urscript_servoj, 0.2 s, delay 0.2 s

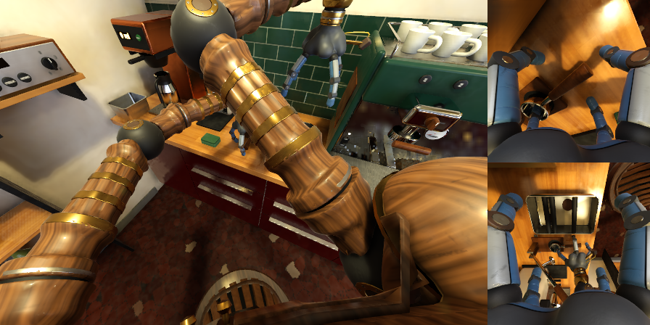R joints -29 115 75 99 63 99 15, 595 -466 363, 0 0 -100, 0 100 0, 195, tips 0 -110 179, 109 0 179, 0 109 179, -109 0 179. L joints -11 87 -91 54 -88 80 -156, 730 -281 42, 0 -14 -99, -77 64 -9, 172, tips 0 82 179, 69 0 180, 0 -109 179, -70 0 180. Torso joints 288. Camera 112 -29 630, 62 -23 -75, -34 -94 0
servoj([-0.5057, 2.0069, 1.3134, 1.7260, 1.0966, 1.7329, 0.2532]) # right
rq_move(0) # right
set_thumb([0.000, -0.110, 0.179]) # right
set_index([0.109, 0.000, 0.179]) # right
set_middle([0.000, 0.109, 0.179]) # right
set_ring([-0.109, 0.000, 0.179]) # right
servoj([-0.1916, 1.5246, -1.5881, 0.9349, -1.5366, 1.3994, -2.7176]) # left
rq_move(30) # left
set_thumb([0.000, 0.082, 0.179]) # left
set_index([0.069, 0.000, 0.180]) # left
set_middle([0.000, -0.109, 0.179]) # left
set_ring([-0.070, 0.000, 0.180]) # left
set_torso([0.288])

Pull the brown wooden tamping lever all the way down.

servoj([-0.5068, 2.0072, 1.3124, 1.7271, 1.0962, 1.7328, 0.2531]) # right
servoj([-0.0219, 1.5408, -1.6033, 1.2773, -1.6445, 1.2543, -2.5374]) # left
rq_move(29) # left
set_thumb([0.000, 0.078, 0.179]) # left
set_index([0.077, 0.000, 0.178]) # left
set_middle([0.000, -0.103, 0.179]) # left
set_ring([-0.078, 0.000, 0.178]) # left
